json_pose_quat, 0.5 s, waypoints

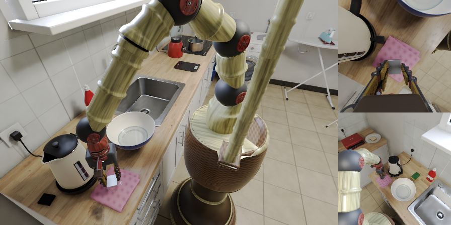R 394 406 998, 1 0 -100, -81 -59 0, 39. Camera 49 652 1645, 28 -71 -65, -93 -37 0
{"arm": {"position": [0.394, 0.406, 0.998], "rotation": [0.001, -0.891, 0.454, -0.002], "gripper": 0.039}}

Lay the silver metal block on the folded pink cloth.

{"arm": {"position": [0.394, 0.407, 0.977], "rotation": [0.000, -0.891, 0.453, -0.002], "gripper": 0.028}}
